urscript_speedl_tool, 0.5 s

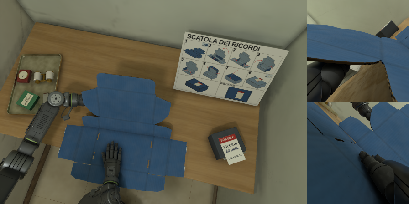R -204 1033 73, -2 91 41, -4 -41 91, 25, tips 47 87 62, 23 121 80, 4 130 85, -15 122 81, -33 103 71. L -252 947 319, 53 85 5, -84 53 -8, 25, tips 46 -87 62, 22 -120 81, 3 -129 86, -15 -122 82, -34 -103 72. Base. Camera 1769, -1 94 33, 100 1 0

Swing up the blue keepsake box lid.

speedl(in_tool([-0.002, 0.010, -0.049, 0.00, 0.00, 0.00]), a=5) # right
rq_move(204) # right
set_thumb([0.000, 0.000, 0.000]) # right
set_index([-0.002, -0.002, 0.000]) # right
set_middle([0.000, 0.000, 0.000]) # right
set_ring([0.000, 0.000, 0.000]) # right
set_little([0.000, 0.000, 0.000]) # right
speedl(in_tool([-0.021, 0.059, -0.035, 0.00, 0.00, 0.00]), a=5) # left
rq_move(176) # left
set_thumb([0.000, 0.000, 0.000]) # left
set_index([0.000, 0.000, 0.000]) # left
set_middle([0.000, 0.000, 0.000]) # left
set_ring([0.000, 0.000, 0.000]) # left
set_little([0.000, 0.000, 0.000]) # left
set_base([0.000, 0.000, 0.000])
